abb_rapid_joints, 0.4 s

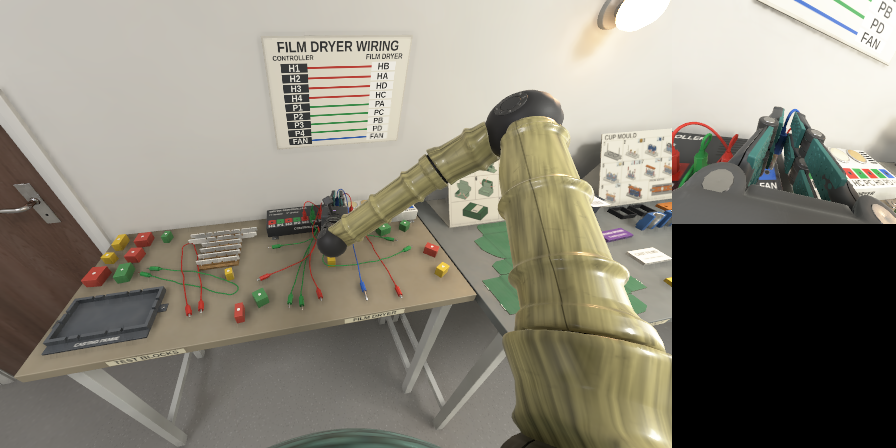R joints 116 32 36 116 7 89 134, 857 -249 131, 94 -35 -2, -35 -94 0, 13. Torso joints 600. Base. Head -17 38. Camera 133 -26 611, 75 -23 -61, -29 -96 0
MoveAbsJ [116.1,32.4,35.6,115.7,7.3,89.2,134.2], vmax, fine, tool0;
g_MoveTo 12.7;
Set_torso [599.8];
Set_base [0.0,0.0,0.0];
Set_head [-16.9,37.9];

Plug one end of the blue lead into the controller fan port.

MoveAbsJ [115.0,31.9,35.5,113.7,7.2,88.0,134.5], vmax, fine, tool0;
g_MoveTo 0.0;
